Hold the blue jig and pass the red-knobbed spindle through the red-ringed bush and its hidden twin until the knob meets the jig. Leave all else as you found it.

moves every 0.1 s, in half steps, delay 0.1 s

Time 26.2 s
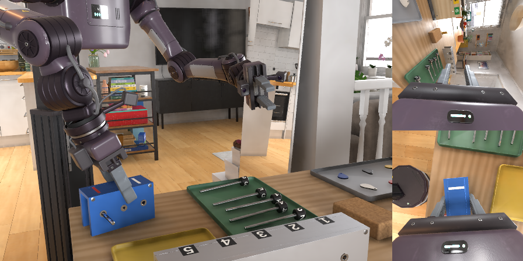C513 R465565409532592522555500417053e383471430 L541529457516520403487403478033e489515588

hold
R499500504500500500527
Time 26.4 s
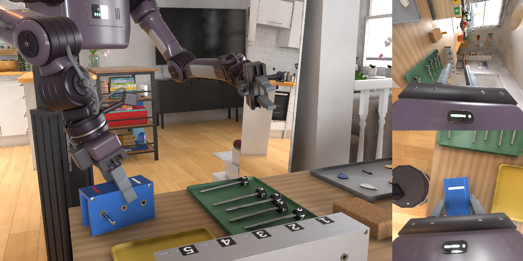C513 R465565409532592522555500417053e383471430 L541529457516520403487403478033e489515588

hold
hold
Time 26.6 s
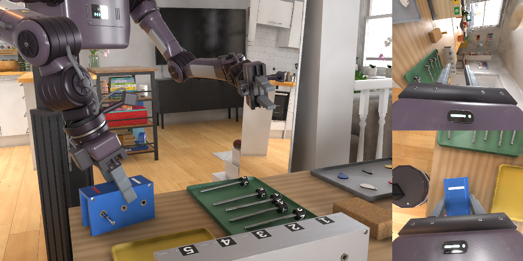C513 R465565409533592522555500417053e383471430 L541529457516520403487403478033e489515588

hold
hold
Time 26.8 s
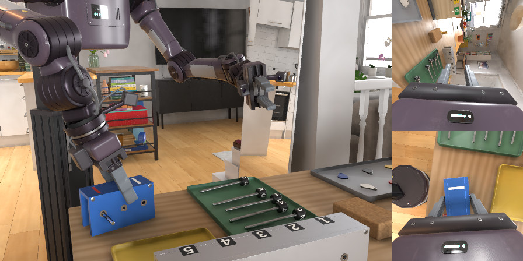C513 R465565409532592522555500417074e383471430 L541529457516520403487403478033e489515588

hold
hold
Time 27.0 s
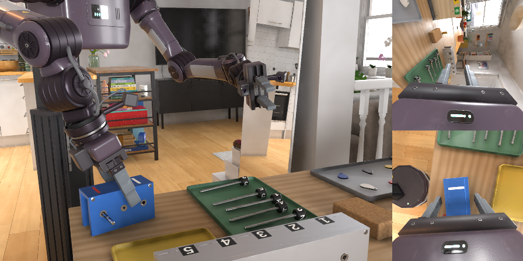C513 R465566409532592522555501417080e383471430 L541529457516520403487403478033e489515588

hold
R496488501
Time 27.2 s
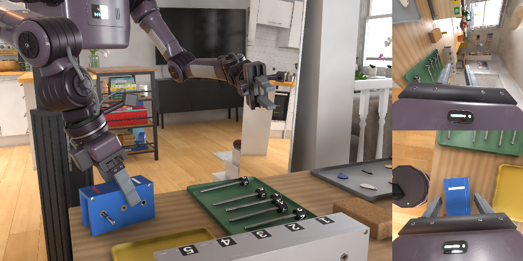C513 R465565409532592522555501417080e383471430 L541529457516520403487403478033e489515588

R489472495
R482452490496502501500
